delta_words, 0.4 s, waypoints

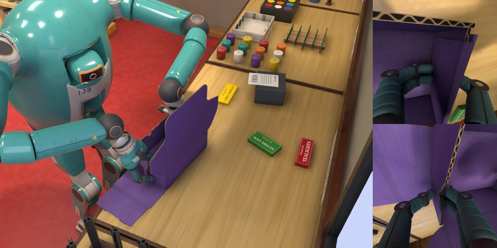R -114 893 725, 40 92 3, 49 -24 84, 0, tips 0 -8 145, 12 6 147, -12 7 146. L -5 920 928, 21 96 16, 55 -25 79, 6, tips 0 13 128, 12 -10 128, -12 -10 128. Base. Camera 933, 0 68 73, 100 1 0

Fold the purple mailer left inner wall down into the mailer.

R right 1 down 2 tipaway 0t500507497i500490495m500490496 L right 2 down 8 away 2 tipnear 3 tipleft 3 close 6t500491496i500505499m500506499 B500500500
